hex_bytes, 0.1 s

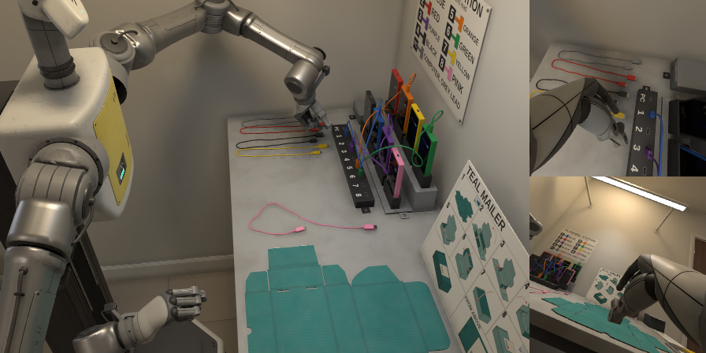R -175 927 663, 81 44 38, 47 -88 2, 9, tips 17 33 122, 18 68 124, 7 47 81, -11 44 71. L 150 940 1326, 60 79 -16, 50 -52 -70, 9, tips 17 -33 122, 18 -69 124, 6 -47 80, -11 -43 71. Base. Camera 1025, -3 65 76, 100 4 0

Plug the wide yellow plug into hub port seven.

800800800800800800E9D8008008008008008008008008008008008007C57AF8348697E2954EAA800800800800800800800800800800800800800800800
